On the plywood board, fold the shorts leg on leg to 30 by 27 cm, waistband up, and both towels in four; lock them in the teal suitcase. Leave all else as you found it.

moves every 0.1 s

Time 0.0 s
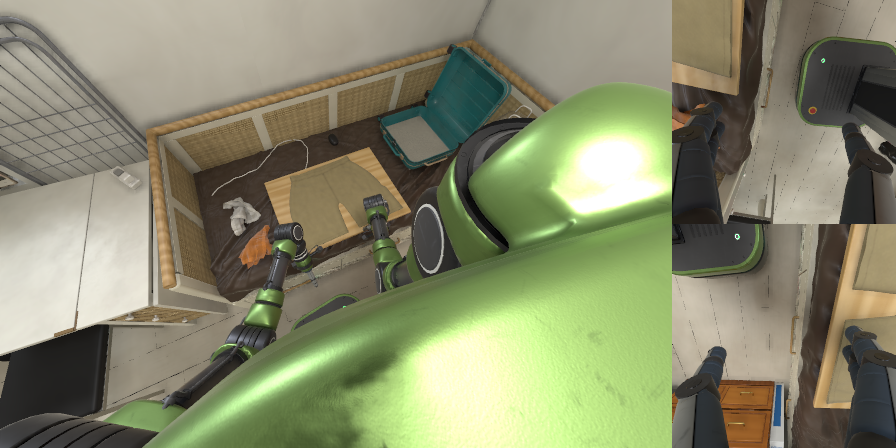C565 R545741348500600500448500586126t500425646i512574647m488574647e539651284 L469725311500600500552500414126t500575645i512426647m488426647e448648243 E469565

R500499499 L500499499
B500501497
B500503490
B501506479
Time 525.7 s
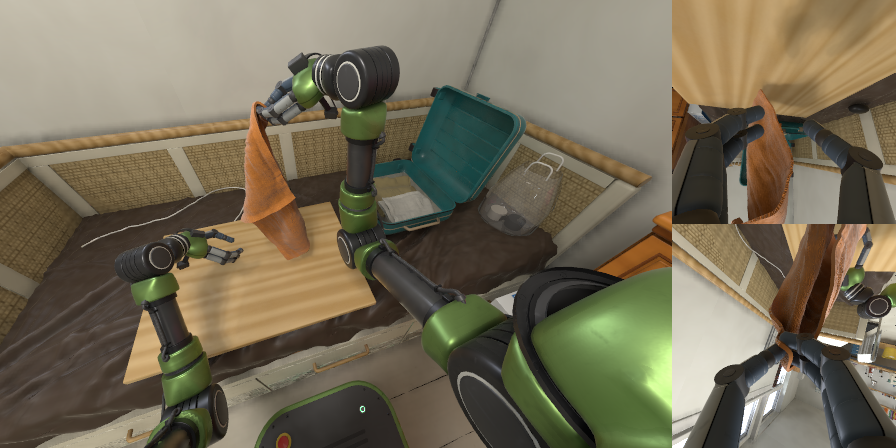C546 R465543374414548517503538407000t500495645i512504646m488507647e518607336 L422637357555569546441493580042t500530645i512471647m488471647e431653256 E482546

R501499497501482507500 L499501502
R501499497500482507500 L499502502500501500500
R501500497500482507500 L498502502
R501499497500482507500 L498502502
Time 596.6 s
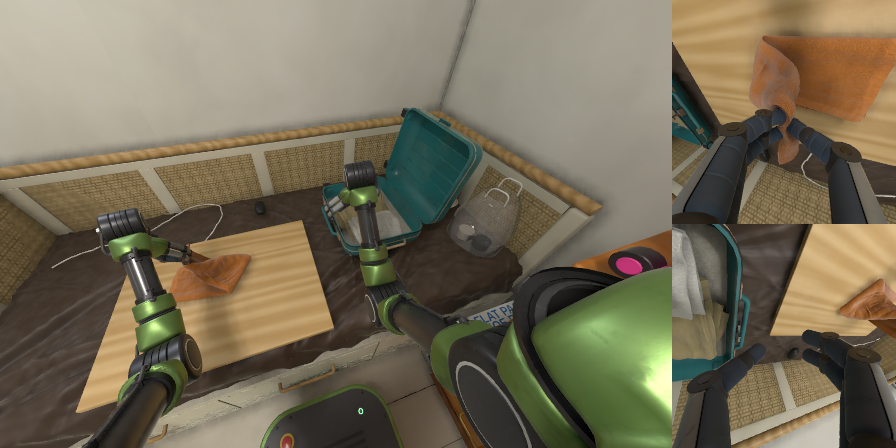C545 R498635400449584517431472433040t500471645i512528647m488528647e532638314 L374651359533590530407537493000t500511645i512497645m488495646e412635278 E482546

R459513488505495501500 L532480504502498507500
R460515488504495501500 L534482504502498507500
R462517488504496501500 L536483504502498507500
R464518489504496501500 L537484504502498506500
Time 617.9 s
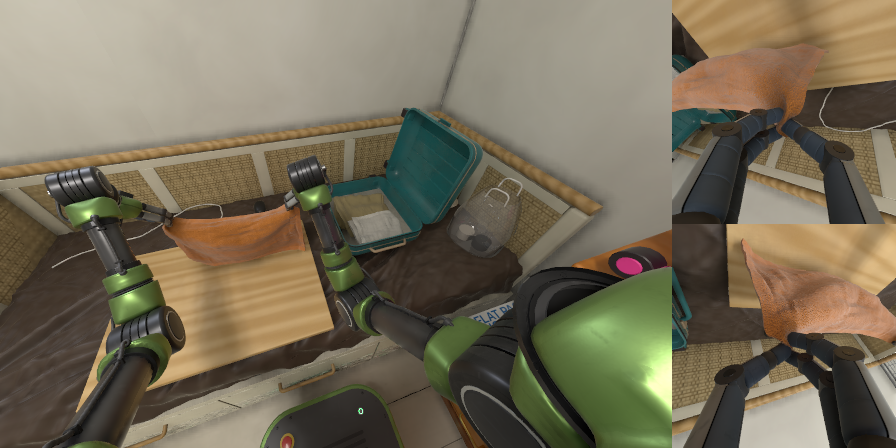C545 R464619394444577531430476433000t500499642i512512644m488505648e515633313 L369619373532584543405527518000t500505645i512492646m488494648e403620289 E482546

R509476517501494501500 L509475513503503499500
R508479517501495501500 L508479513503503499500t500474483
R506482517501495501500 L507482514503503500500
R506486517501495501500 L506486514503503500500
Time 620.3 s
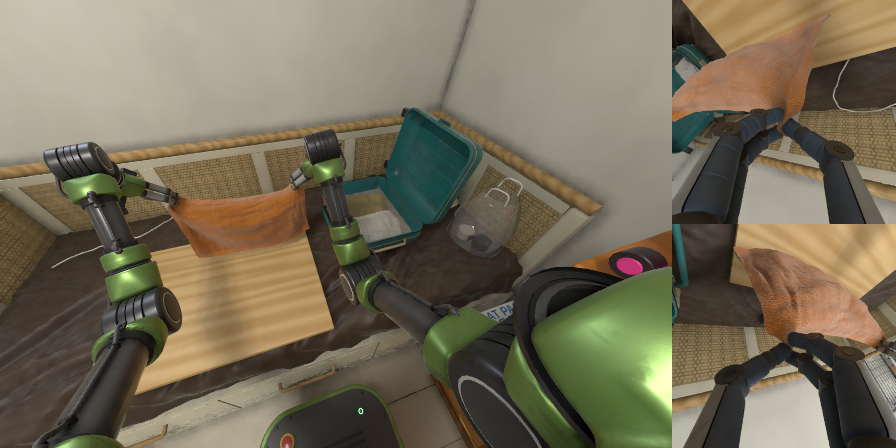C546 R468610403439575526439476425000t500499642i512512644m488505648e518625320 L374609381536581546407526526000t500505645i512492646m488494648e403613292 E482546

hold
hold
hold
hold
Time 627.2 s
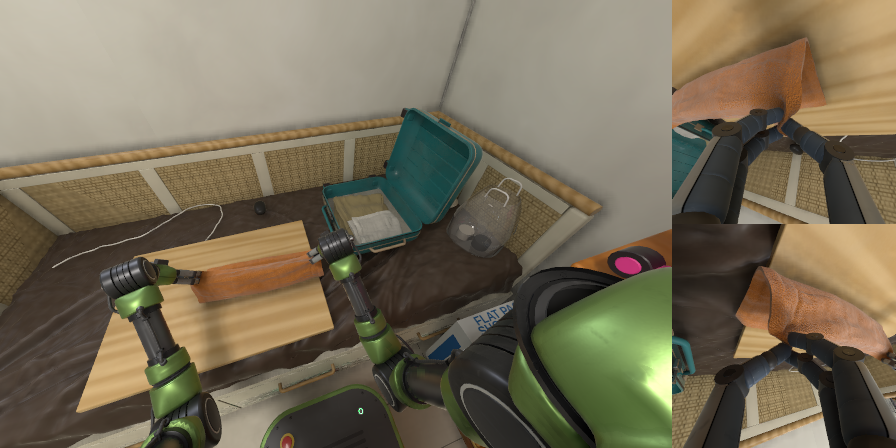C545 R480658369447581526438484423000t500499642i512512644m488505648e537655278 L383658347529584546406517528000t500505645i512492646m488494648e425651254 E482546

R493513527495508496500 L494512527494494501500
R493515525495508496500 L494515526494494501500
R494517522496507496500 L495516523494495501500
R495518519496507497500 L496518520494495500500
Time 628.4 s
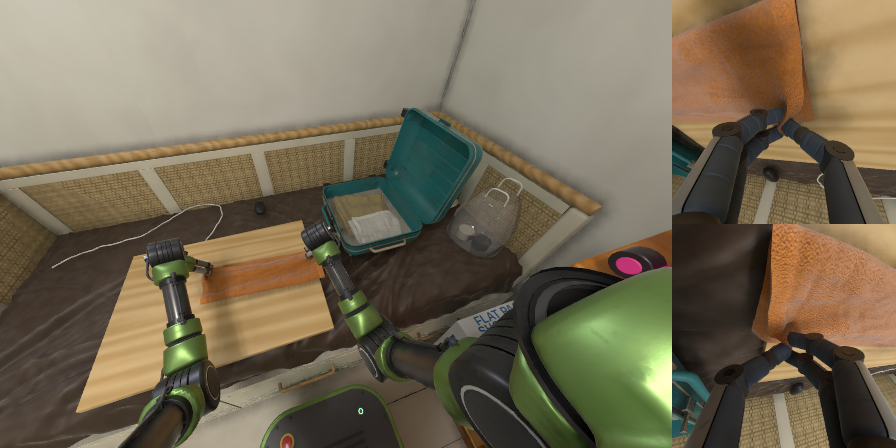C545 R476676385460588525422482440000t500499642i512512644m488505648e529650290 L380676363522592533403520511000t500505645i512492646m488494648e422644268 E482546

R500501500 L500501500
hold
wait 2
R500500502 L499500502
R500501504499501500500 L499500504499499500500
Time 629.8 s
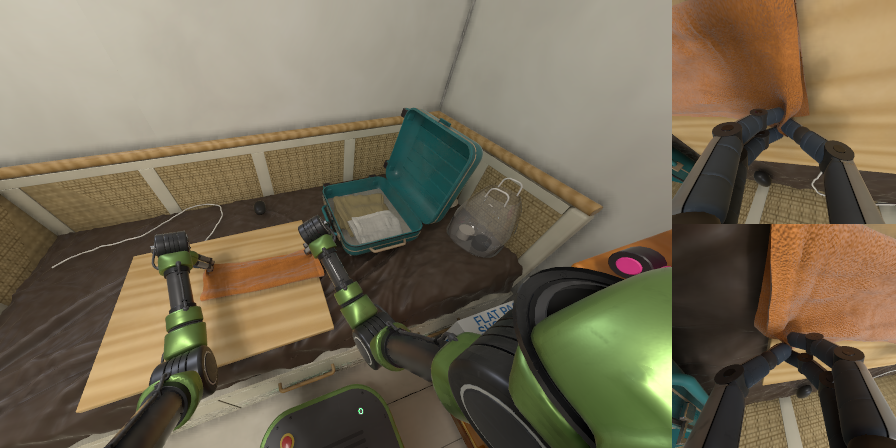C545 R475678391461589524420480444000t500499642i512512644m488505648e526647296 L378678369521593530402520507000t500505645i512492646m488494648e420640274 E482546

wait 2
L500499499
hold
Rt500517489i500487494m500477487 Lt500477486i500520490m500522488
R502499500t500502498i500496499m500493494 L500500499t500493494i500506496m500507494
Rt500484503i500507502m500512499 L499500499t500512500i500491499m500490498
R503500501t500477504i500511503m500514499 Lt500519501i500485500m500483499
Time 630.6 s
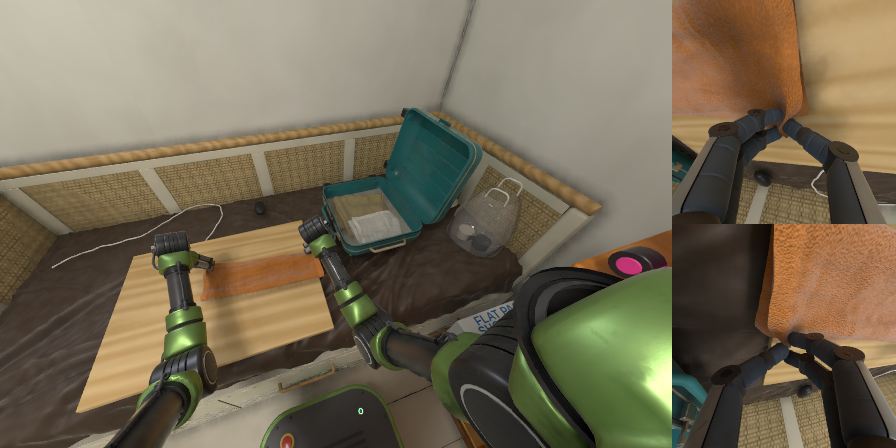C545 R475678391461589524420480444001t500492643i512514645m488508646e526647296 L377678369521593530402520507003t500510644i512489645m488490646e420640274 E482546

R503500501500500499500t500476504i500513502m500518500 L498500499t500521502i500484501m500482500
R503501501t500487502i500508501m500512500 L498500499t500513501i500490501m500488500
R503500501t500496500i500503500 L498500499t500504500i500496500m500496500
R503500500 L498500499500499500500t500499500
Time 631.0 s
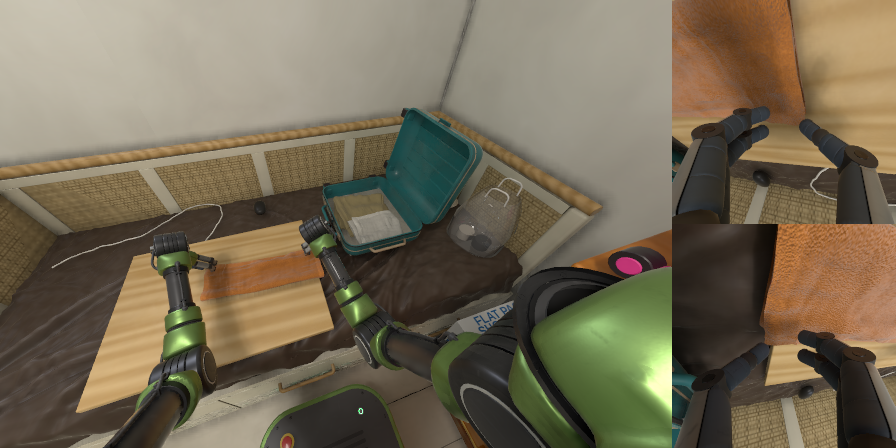C545 R476678391462589524419481444031t500475646i512524647m488523646e526647296 L377678369521593530402520507032t500526645i512476646m488476646e419640274 E482546

R503500501 L498500499i500501500
R503500501 L498500499
R503501501 L498500499
hold
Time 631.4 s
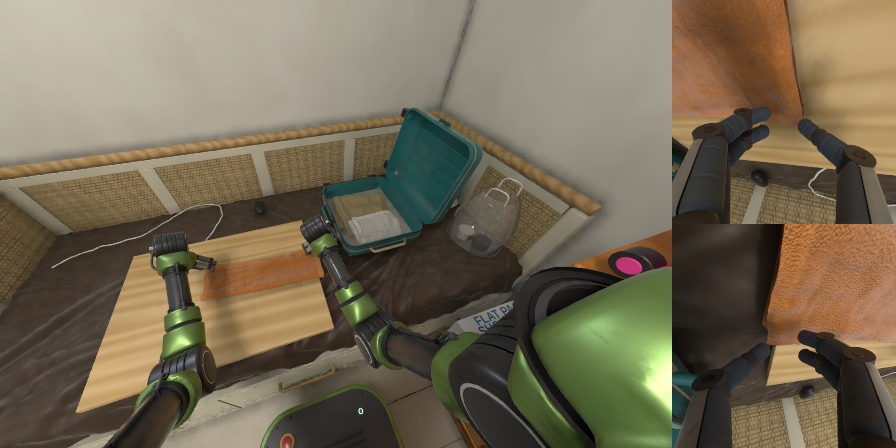C545 R476678392462589524419481444031t500476645i512523647m488523646e526647296 L376679369521593530402520506030t500524645i512477646m488477646e419640274 E482546

R502500500 L499500500
hold
hold
hold
R507498501500499501500 L494497497500499499500
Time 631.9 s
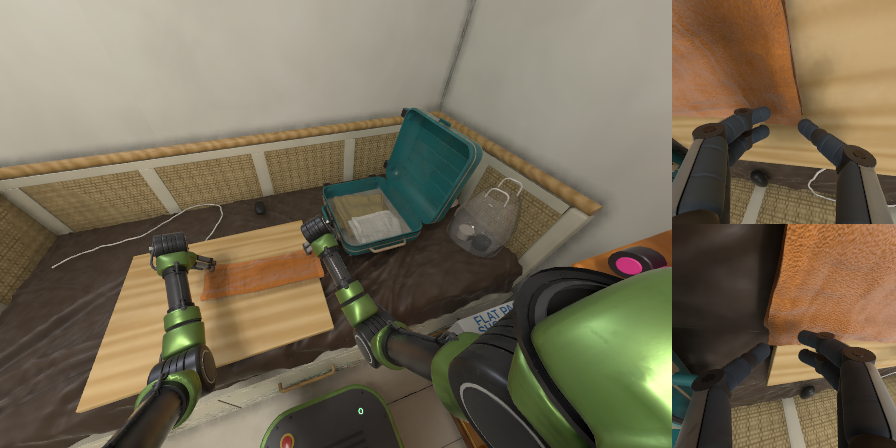C545 R477679392462589524419481444031t500476645i512523647m488523646e526647296 L375679369521593530402520506030t500524645i512477646m488477646e419640275 E482546

R512495503499498502500 L489495495500499498500
R518492504498498503500 L485492494500498497500
R519489505498498504500 L486490494501497498500
R520486504498499504500 L488488494501496499500
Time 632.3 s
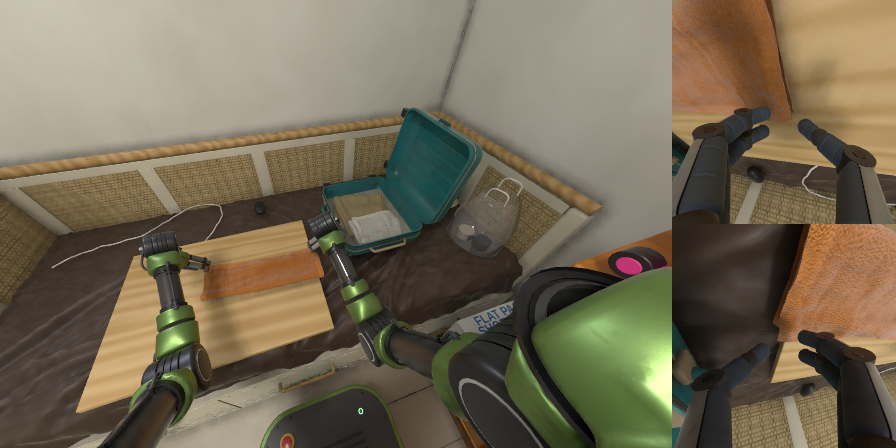C545 R481677393459589522421478443031t500476645i512523647m488523646e528647297 L372677367522592531403522504030t500524645i512477646m488477646e416639275 E482546

R521483503498499504500 L491486494502495499500
R521479501498499504500 L492483493502495500500
R522476499498499504500 L494481493503495500500
R520473497498499504500 L495478492503495500500
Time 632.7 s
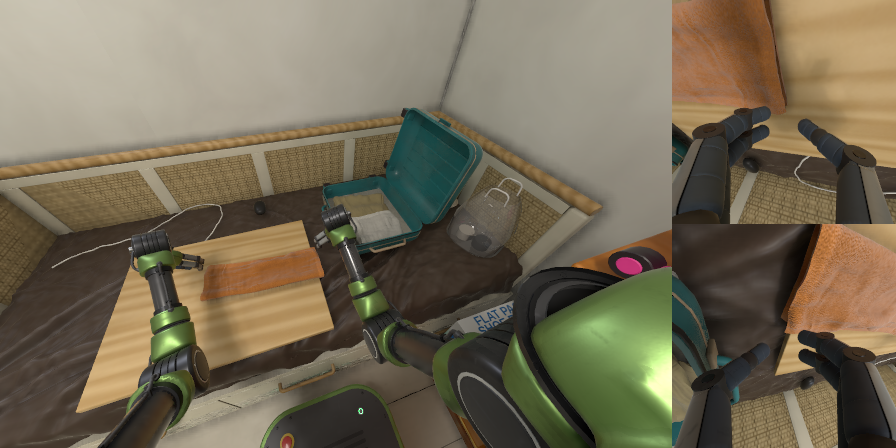C545 R488670394455587519423473442031t500476645i512523647m488523646e531647298 L368672365521591535403523499030t500524645i512477646m488477646e415639274 E482546

R519471495498499504500 L497477492503495500500
R516470493498499504500 L498476492502495500500
R513471492498499504500 L499477492502496501500
R510472492498500503500 L500478493502496501500
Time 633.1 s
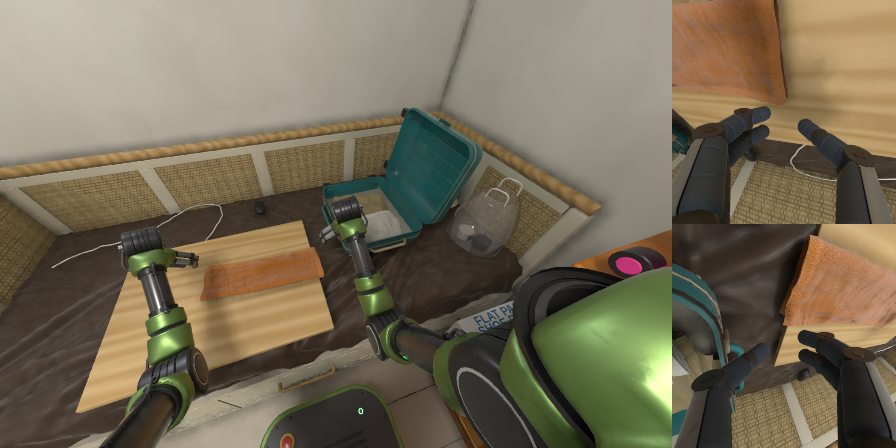C545 R493661392451585517425468442031t500476645i512523647m488523646e533647300 L367664363519591538403522494030t500524645i512477646m488477646e415640273 E482546

R507475492498500503500 L501481493
R504482494 L501486496501498500500
hold
R501496498 L501497499
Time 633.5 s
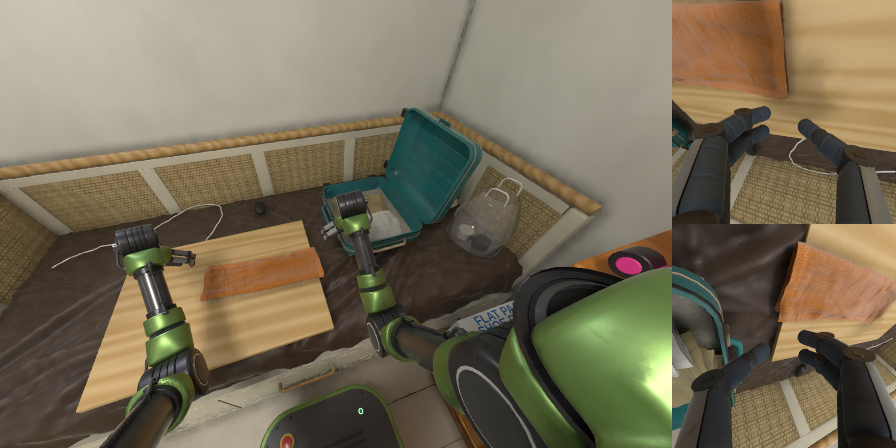C545 R494655390449585516425466443031t500476645i512523647m488523646e534646301 L368660362517590540403522492030t500524645i512477646m488477646e415640273 E482546

hold
hold
R497506497498502499500t500495500i500504500m500505500
R493514495496504499500t500493500i500507500m500507500
R488523492493506499500i500506500
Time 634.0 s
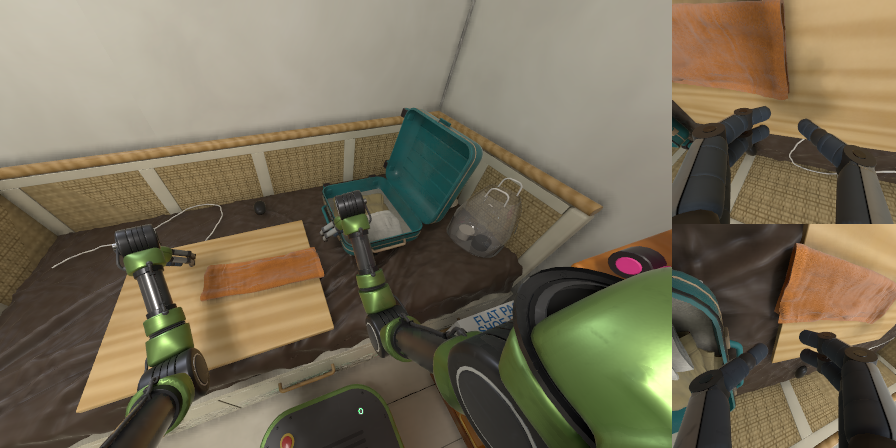C545 R494657390450585515424465445037t500472645i512526647m488526646e533646301 L368660362518590540403522492030t500524645i512477646m488477646e415640272 E482546

R485528490491507498500
R483532488489509498500
R481534487489510498500
R481535487489510498500
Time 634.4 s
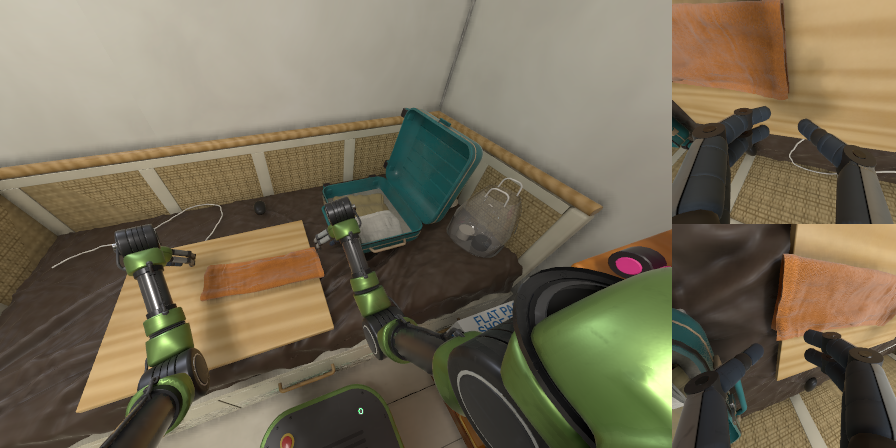C545 R488667386453587510419461456044t500469645i512530647m488530646e531646300 L368660362518590540403522492030t500524645i512477646m488477646e415640272 E482546

R482533488489509498500
R484530490490508498500
R487525491492507499500
R491516494495505499500
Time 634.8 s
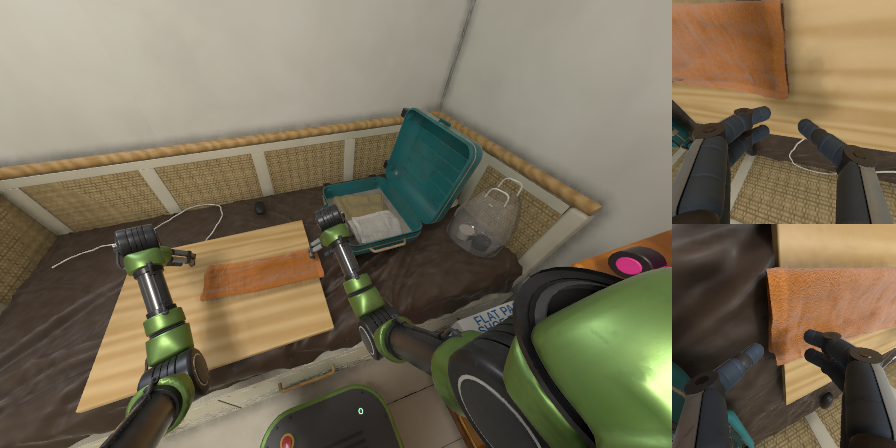C545 R483677383455589504415459468044t500469645i512530647m488530646e529646300 L368660362518590540403522492030t500524645i512477646m488477646e415640272 E482546

R496508496
hold
hold
hold
R500501499
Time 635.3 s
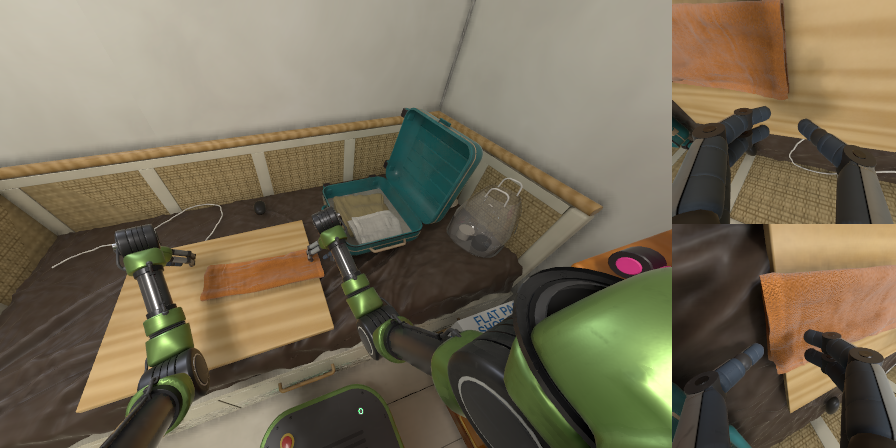C545 R482679382456590504414459471044t500469645i512530647m488530646e528646300 L368660362518590540403522492030t500524645i512477646m488477646e415640272 E482546

R500503500
R500505500
R500506500499500500500
R500506499
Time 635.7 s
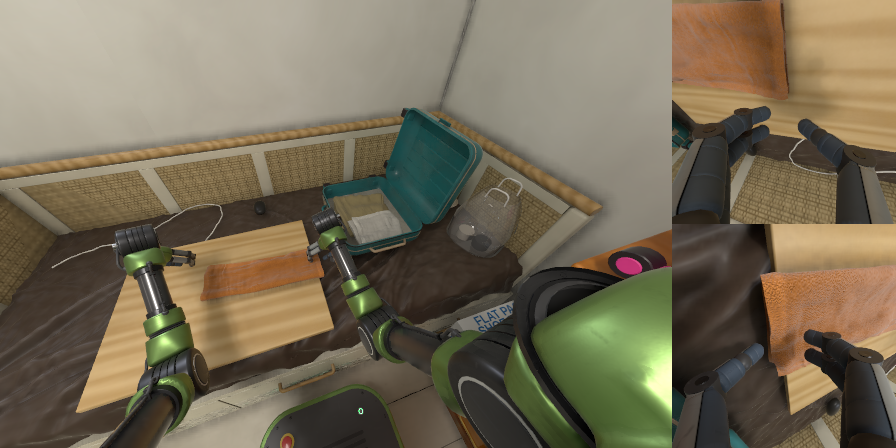C545 R482681382456590503414458471044t500469645i512530647m488530646e528646300 L368660362518590540403522492030t500524645i512477646m488477646e415640272 E482546

R500506499
R500507499
R501507499
R501507500
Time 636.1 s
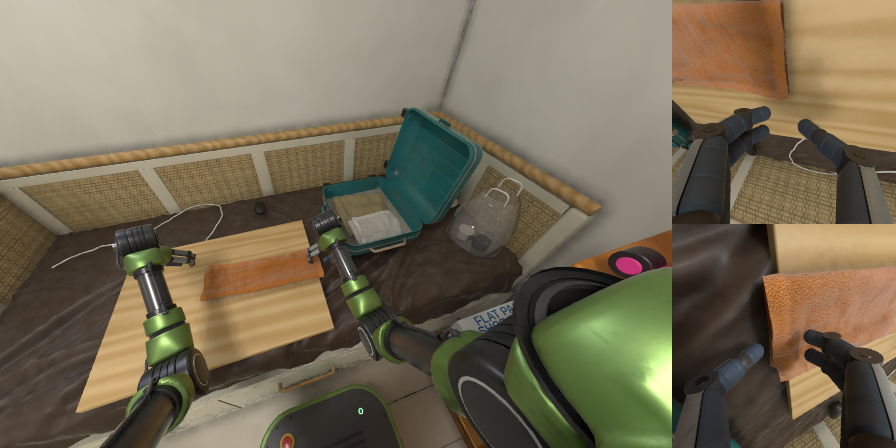C545 R482683382456590503414458472044t500469645i512530647m488530646e528646300 L368660362518590540403522492030t500524645i512477646m488477646e415640272 E482546

R500507500
R500507500499500500500
R500507499
R500507500
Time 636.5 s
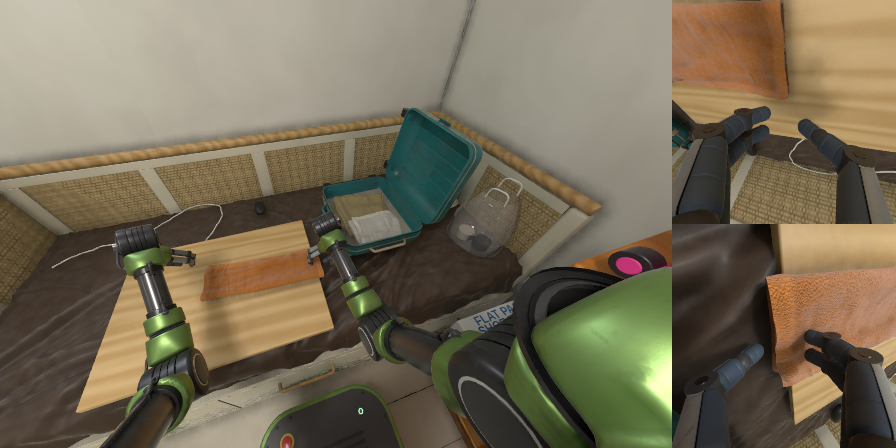C545 R481686382456590502414458472044t500469645i512530647m488530646e528646300 L368660362518590540403522492030t500524645i512477646m488477646e415640272 E482546

R500507499
R500507500
R500505499
hold
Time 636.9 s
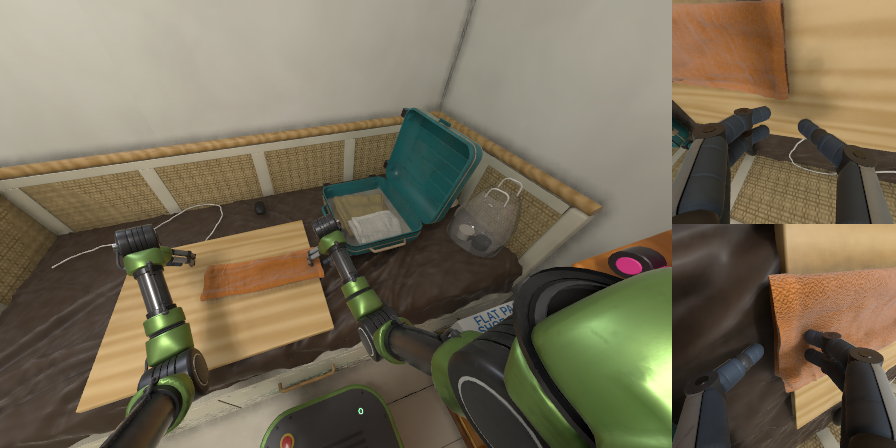C545 R481688382456590502414458472044t500469645i512530647m488530646e528646300 L368660362518590540403522492030t500524645i512477646m488477646e415640272 E482546

hold
hold
hold
hold
Rt500499501
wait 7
Rt500500501i500499499
R499501499499500502500t500505500i500495500m500495500
R498501498499500503500t500505500
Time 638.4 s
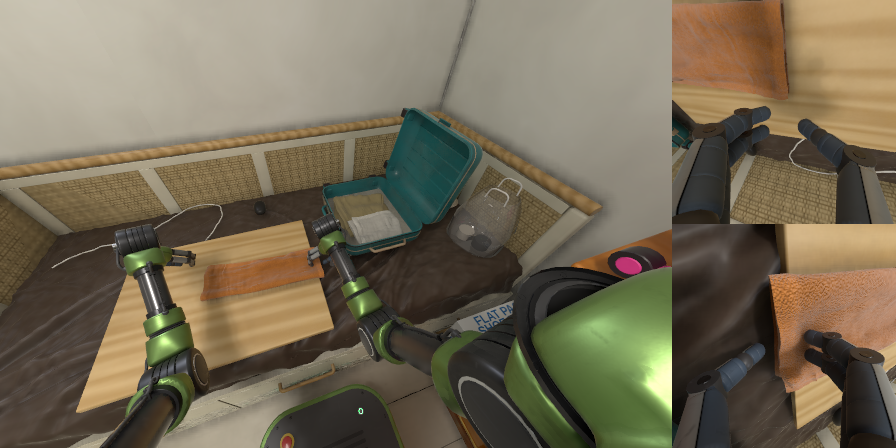C545 R481688382456590502414458472041t500471646i512529646m488529646e528646300 L368660362518590540403522492030t500524645i512477646m488477646e415640273 E482546

R498501498498500506500t500506499
R497500498498499508500t500505500i500495500m500495500
R497501499498499510500i500495500
R497501499498498510500t500501500i500499500m500500501
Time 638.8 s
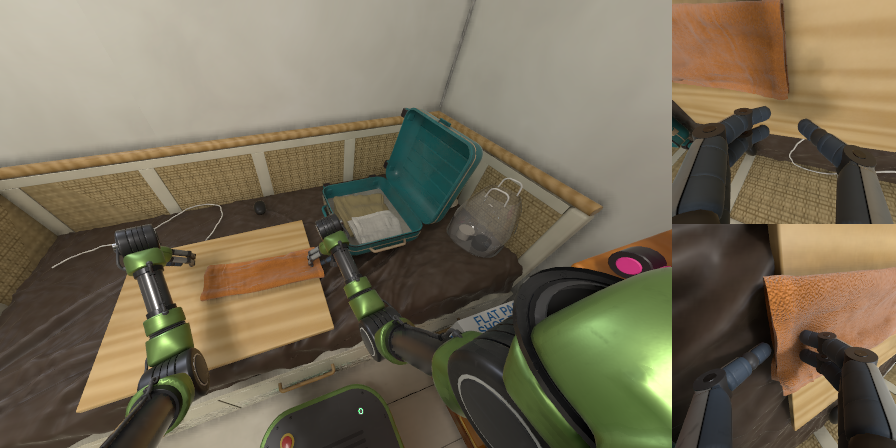C545 R480688381451587500416452473031t500477645i512525647m488524646e530646299 L368660362518590540403522492030t500524645i512477646m488477646e415640273 E482546

R498500499498499508500t500511496i500491498m500492498
R499500499499499506500t500521492i500484495m500484495
Rt500520492i500484495m500484495
R500500499500500501500t500510496i500489497m500490497
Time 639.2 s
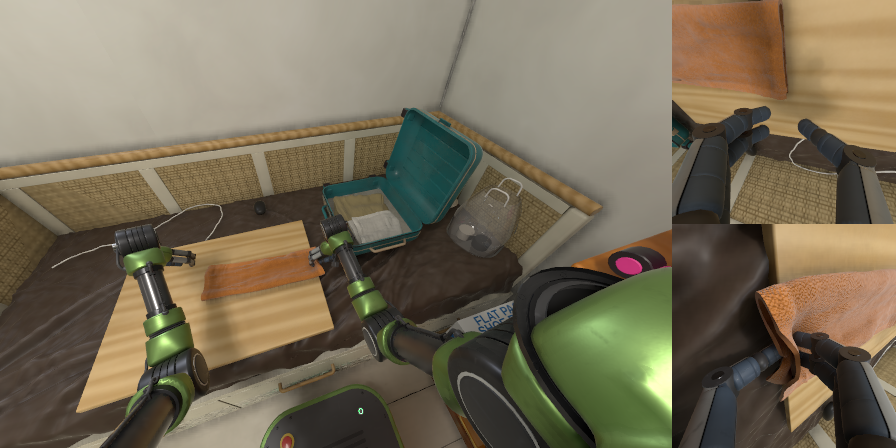C545 R479688381443582498422444472006t500492640i512516644m488514644e531647299 L368660362518590540403522492030t500524645i512477646m488477646e415640273 E482546

Rt500501501i500495500m500496500
Rt500498502i500497500m500499501
Rt500497503i500499501m500500501
Rt500497502
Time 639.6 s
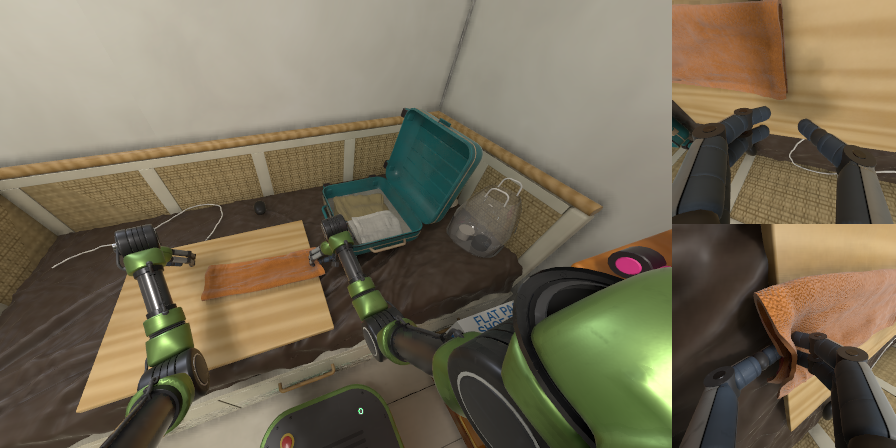C545 R479688381443582498422444473008t500490643i512515645m488514645e531647299 L368660362518590540403522492030t500524645i512477646m488477646e415640273 E482546

Ri500500501m500501501
Rt500498501
hold
Rt500498501i500500501
Rm500501500
Rt500505498i500496499m500496499
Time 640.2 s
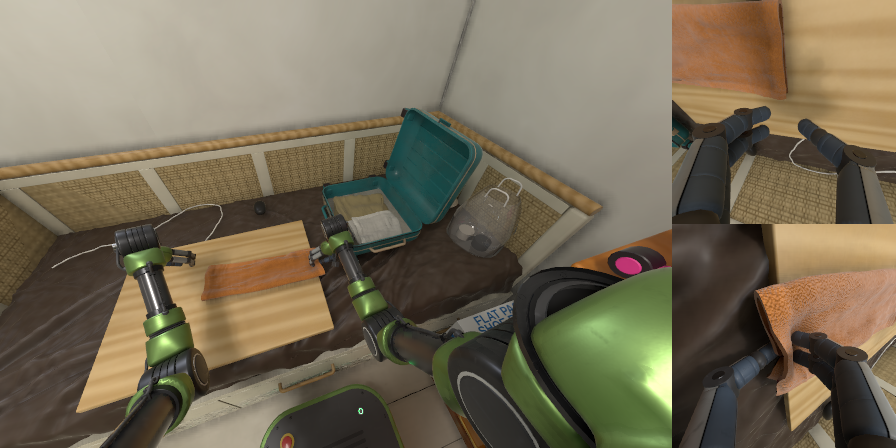C545 R479688381443582498422444473013t500486645i512516646m488515646e531647299 L368660362518590540403522492030t500524645i512477646m488477646e415640273 E482546

R499500499t500515493i500488496m500489496
R499499499t500523487i500481492m500481492
R499498499t500522487i500479491m500481491
R500497499
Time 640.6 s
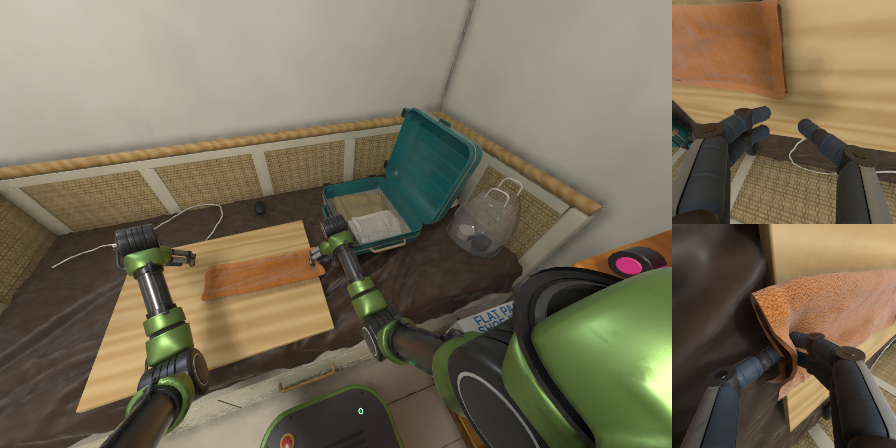C545 R479688381443582497422444473003t500492642i512513645m488512645e531647300 L368660362518590540403522492030t500524645i512477646m488477646e415640273 E482546

R500497499
R500497499
hold
hold
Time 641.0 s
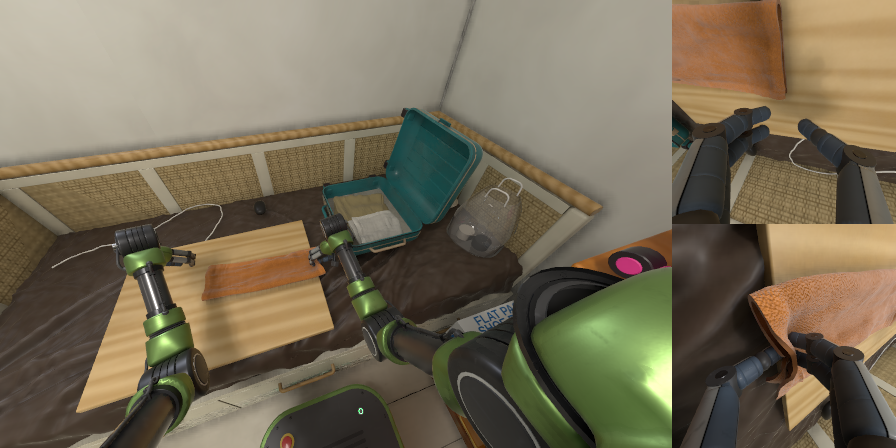C545 R479687381443582498422444473003t500492642i512512644m488512645e531647299 L368660362518590540403522492030t500524645i512477646m488477646e415640273 E482546

hold
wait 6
R499494499501500499500
R497489498503500498500
R494483498505501496500
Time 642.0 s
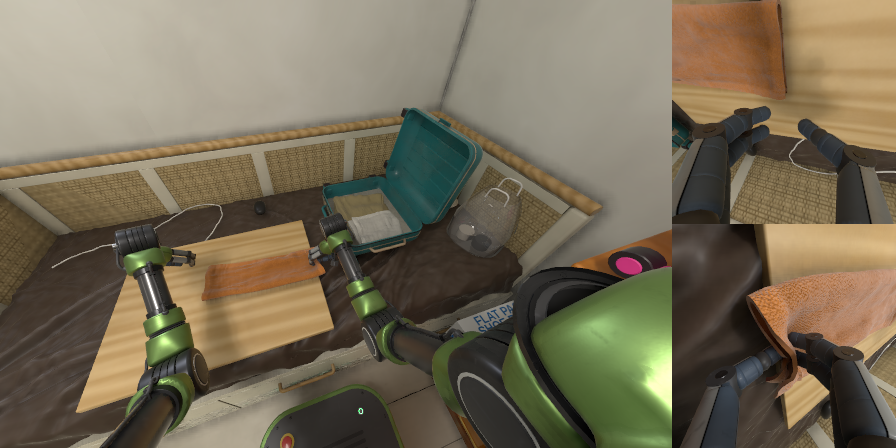C545 R478686381443582498421445472002t500492642i512511644m488512645e530647299 L368660362518590540403522492030t500524645i512477646m488477646e415640272 E482546

R492480497506501495500
R490477497506501494500
R488475496507501494500
R486475496507502494500
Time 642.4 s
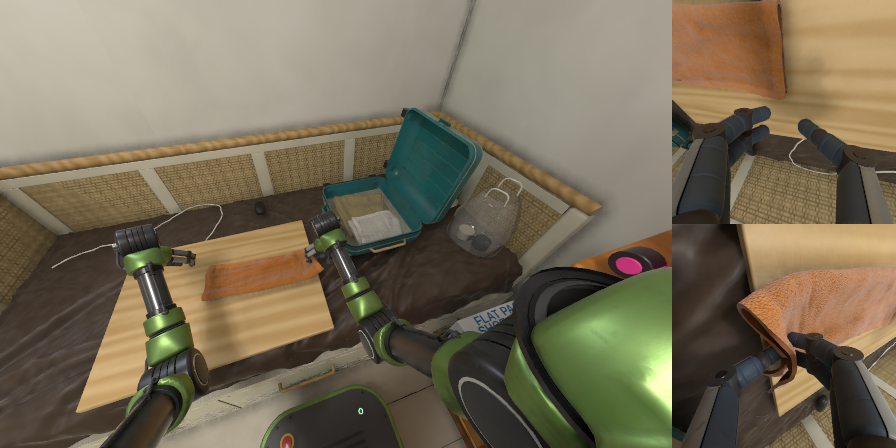C545 R476679380449586505418452470002t500492642i512511644m488512645e528646298 L368660362518590540403522492030t500524645i512477646m488477646e415640272 E482546

R484475495508502494500m500482492
R482475495508502494500
R481476494508502494500
R480477494508502494500
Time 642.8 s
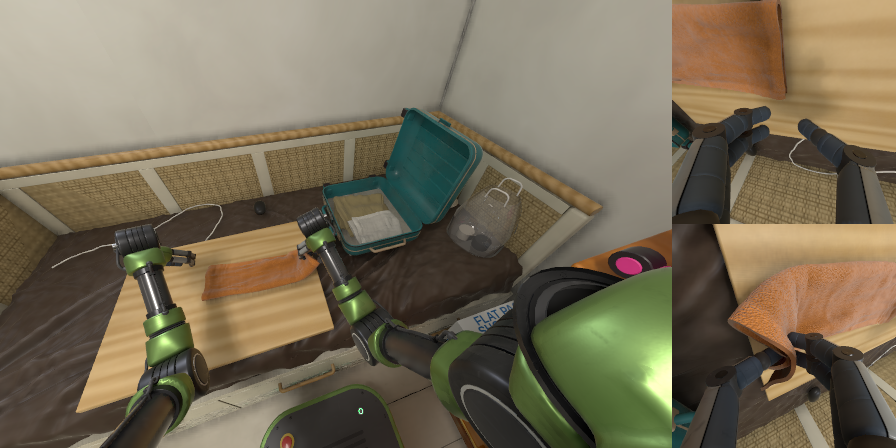C545 R470671379455588513414461468002t500492642i512511644m488512645e524646298 L368660362518590540403522492030t500524645i512477646m488477646e415640272 E482546

R479479494508502494500
R480481494507502494500
R480483495507502495500
R482485495506502495500
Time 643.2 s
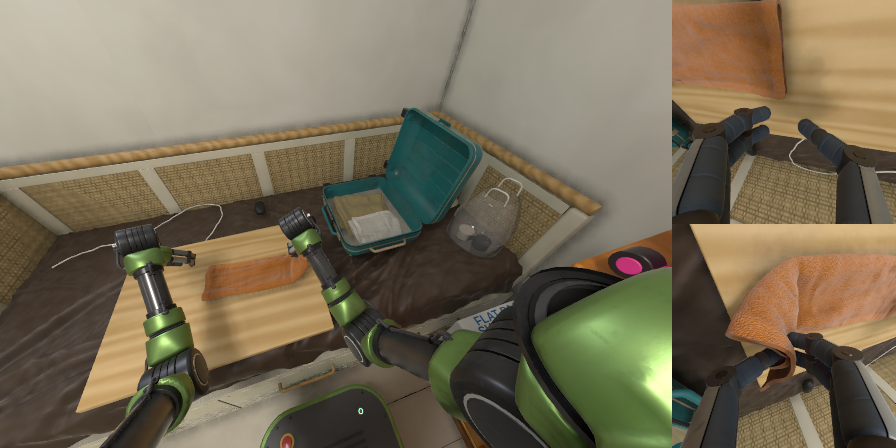C545 R465666378460589521411468467002t500492642i512511644m488512644e519644297 L368660362518590540403522492030t500524645i512477646m488477646e415640273 E482546

R484488495505502496500
R490492496504501497500
R495495498
hold
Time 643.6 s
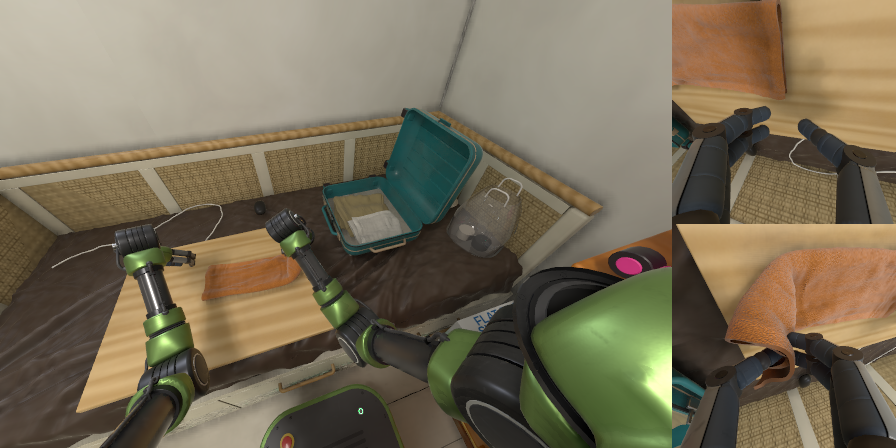C545 R460662377465590526409474467002t500492642i512511644m488512644e515643297 L368660362518590540403522492030t500524645i512477646m488477646e416640273 E482546

hold
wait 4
B500501500
R502500500
R503499500 B500502500
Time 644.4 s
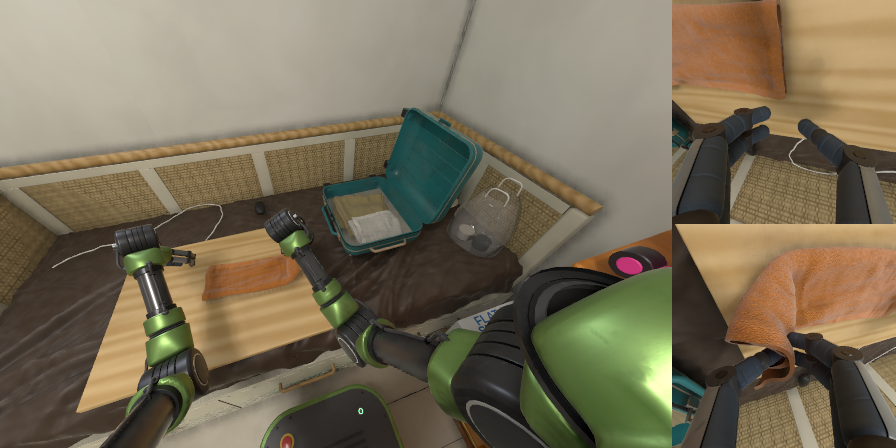C545 R459662377465590527409474467002t500492642i512511644m488512644e515643297 L368660362518590540403522492030t500524645i512477646m488477646e415640272 E482546

R504499501 B500503500
R505499501 B500504500
R505499501 B500504500
R506500501 B500505500
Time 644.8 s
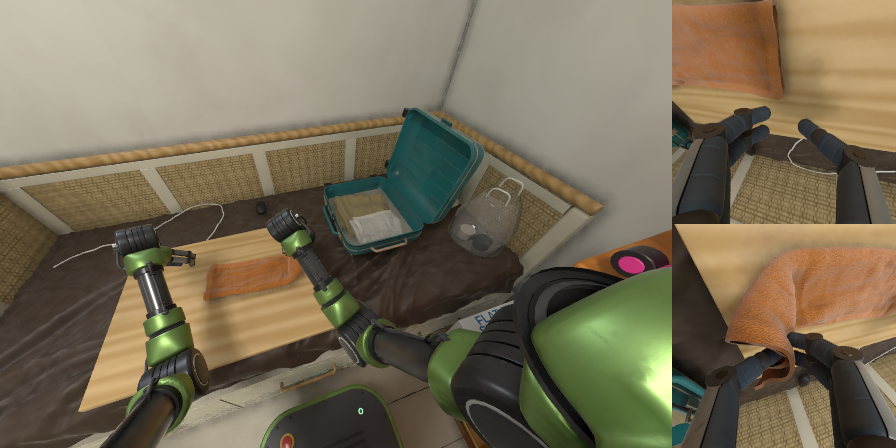C545 R461662377465590527409474467002t500492642i512511644m488512644e516643297 L368660362518590540403522492030t500524645i512477646m488477646e415640272 E482546

R507499502 B500505500
R508499502 B500506500
R509499502 B500506500
R510500502 B500507500
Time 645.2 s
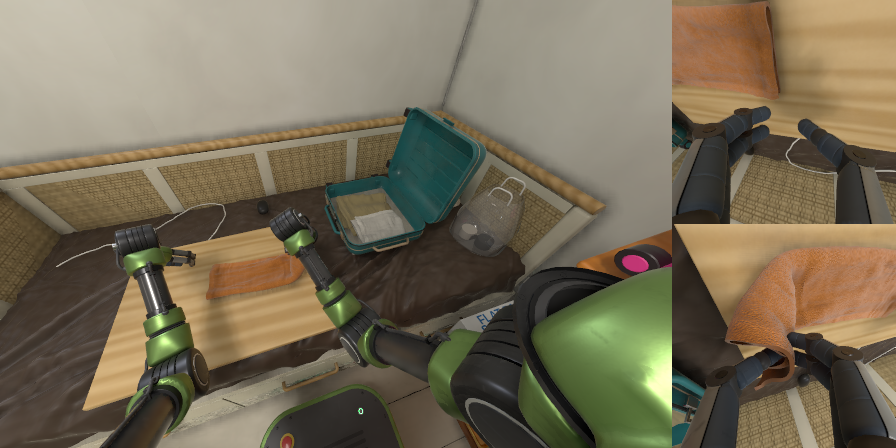C546 R465666376465590527409474467002t500492642i512511644m488512644e518648295 L370665361518590540403522493030t500524645i512477646m488477646e417644271 E482546

R510500502 B500508500
R510500503 B500508500
R510499503 B499509500
R512499503 B499509500
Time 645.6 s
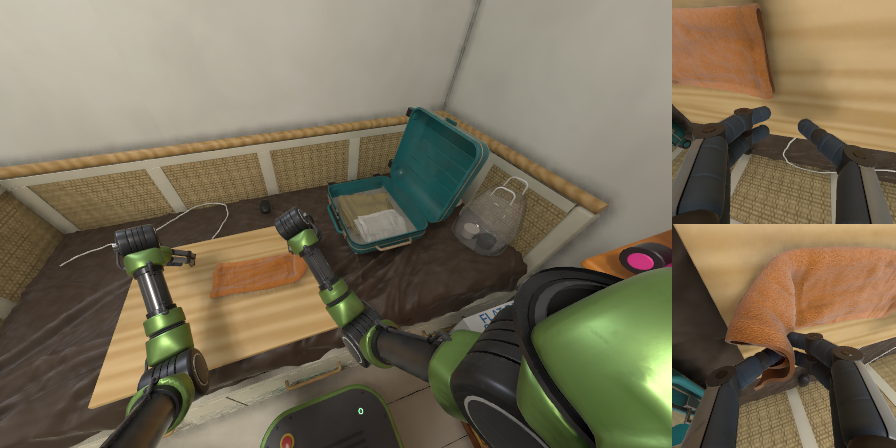C546 R469666375465590526409474466002t500492642i512511644m488512644e522648293 L371664357517590540403522492030t500524645i512477646m488477646e419644268 E482546

R513499503 B500510500
R513499504 B500510500
R514499505 B500511500
R514499504 B500511500
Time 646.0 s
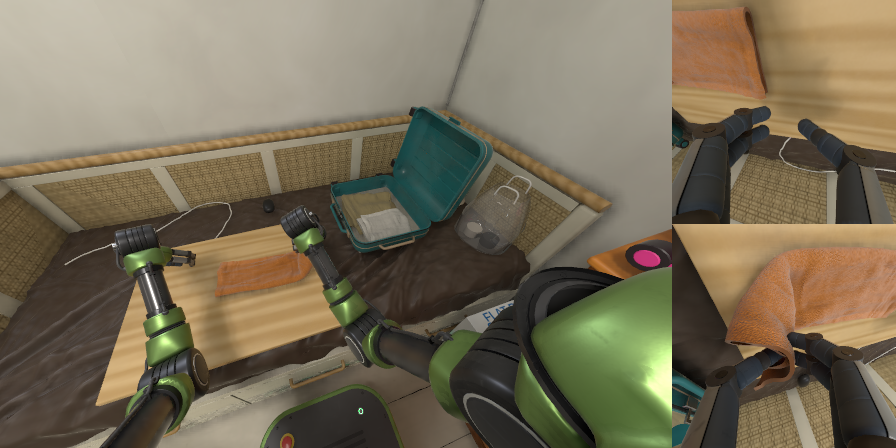C546 R472666377464590526410474466002t500492642i512511644m488512644e523648294 L370664357517590540403522491030t500524645i512477646m488477646e419643268 E482546

R515499504 B500512500
R516500504 B500512500
R516499505 B500513500
R517499505 B500513500
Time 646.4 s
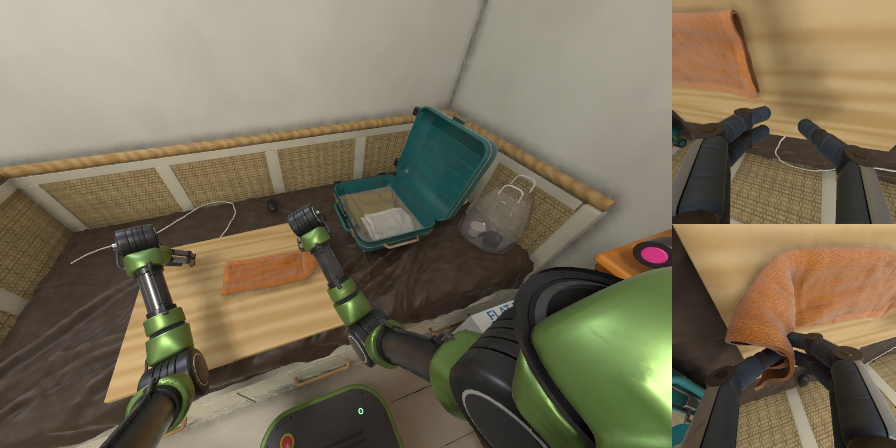C546 R476664382465590527409474467002t500492642i512511644m488512644e523648297 L369662363518590540403522493030t500524645i512477646m488477646e416642273 E482546

R517499506 B499514500
R518499505 B499514500
R518499505 B500515500
R519499505 B500515500
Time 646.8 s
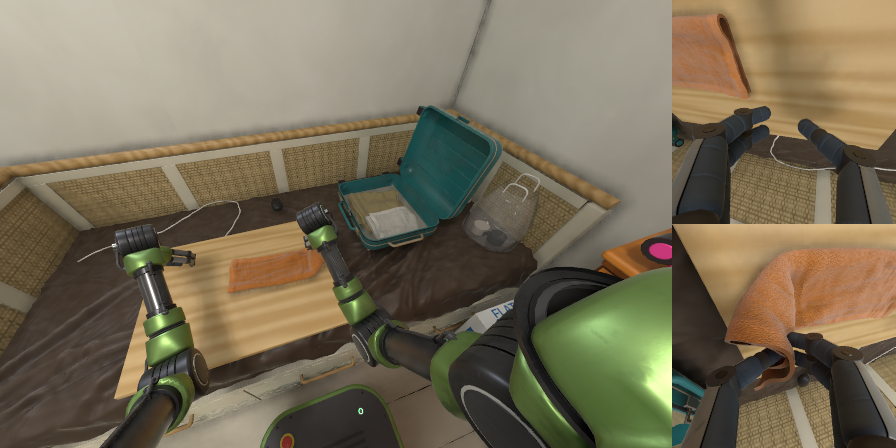C547 R481667380465590527409474467002t500492642i512511644m488512644e525651294 L369665359518590540403522493030t500524645i512477646m488477646e416645269 E482546

R519500506 B500515500
R520499506 B500515500
R520499506 B500516500
R520500506 B499517500
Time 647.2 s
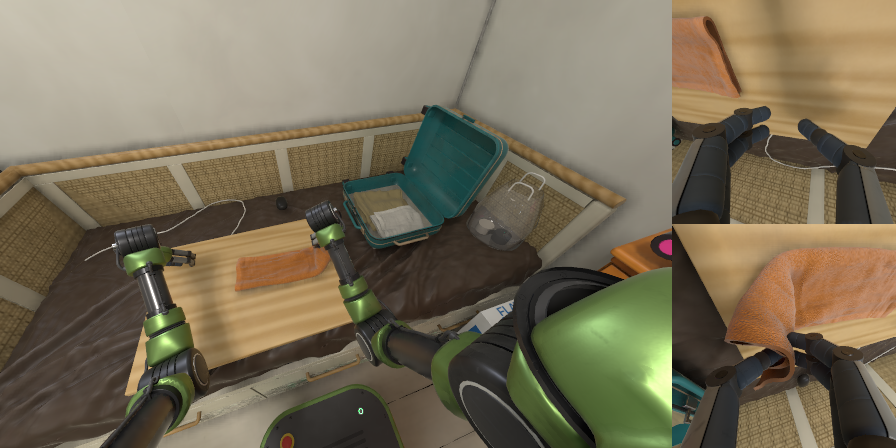C546 R486665385464590527409474467002t500492642i512511644m488512644e527649296 L368663361518590540403522492030t500524645i512477646m488477646e415642271 E482546

R520500506 B499517500
R521499506 B500517500
R522499507 B500517501
R522499507 B500517500
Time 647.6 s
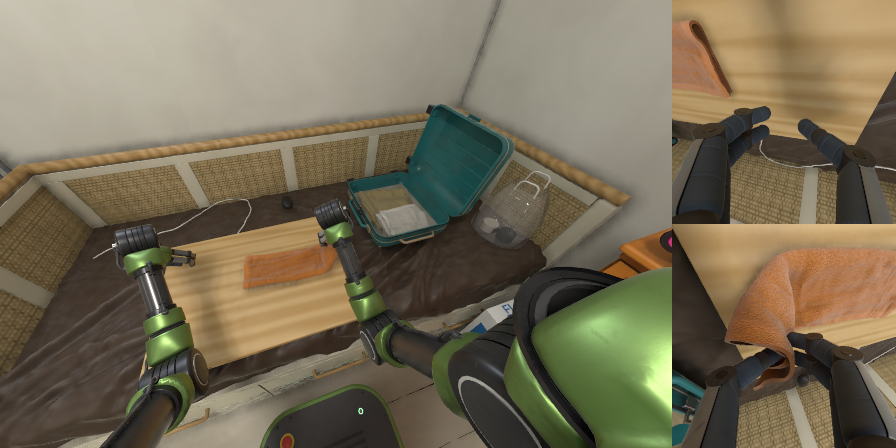C546 R494665387465590527409474467002t500492642i512511644m488512644e531650297 L370663361518590540403522493030t500524645i512477646m488477646e417643272 E482546

R522499507 B500517500
R522499507 B500518500
R523499507 B499518500
R522499507 B499518500
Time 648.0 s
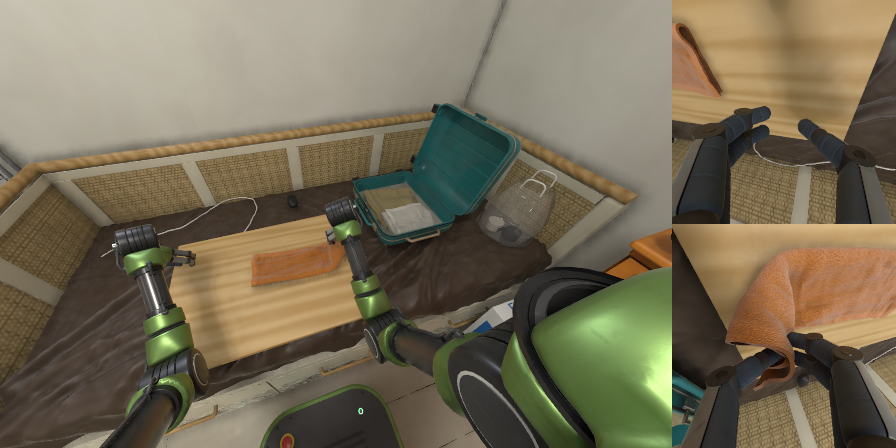C547 R499666388465590527409474467002t500492642i512511644m488512644e531651295 L368664360518590540403522493030t500524645i512477646m488477646e414644270 E482546

R523499507 B500518500
R523500507 B500518500
R523500507 B500518500
R523499507 B499519500
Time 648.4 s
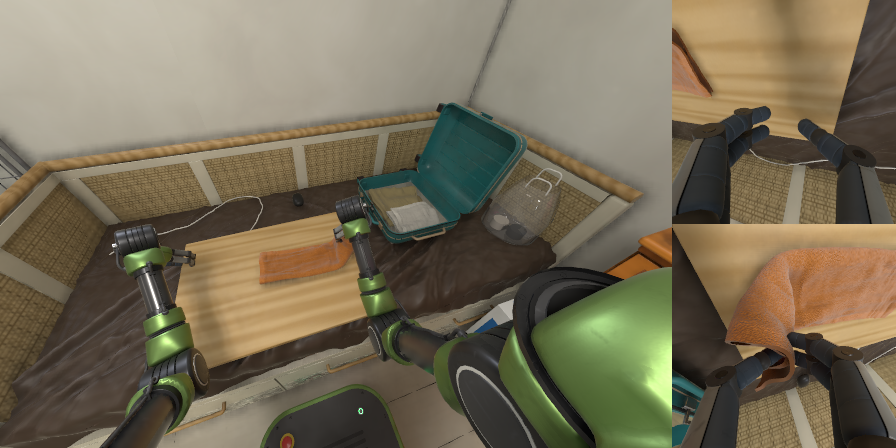C546 R501669393465590527409474468002t500492642i512511644m488512644e528654299 L363667365518590539403522494030t500524645i512477646m488477646e408646274 E482546

R523498507 B500519500
R523499507 B500519500
R523499508 B500518500
R523500508 B499518500
